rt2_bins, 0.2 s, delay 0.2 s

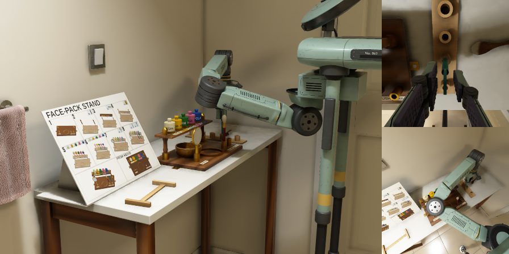R 616 -156 916, 0 0 -100, -2 -100 0, 24. Base. Camera -208 1742 1324, 45 -87 -22, -89 -46 0

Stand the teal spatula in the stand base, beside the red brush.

0 128 128 128 128 128 128 255 128 128 128
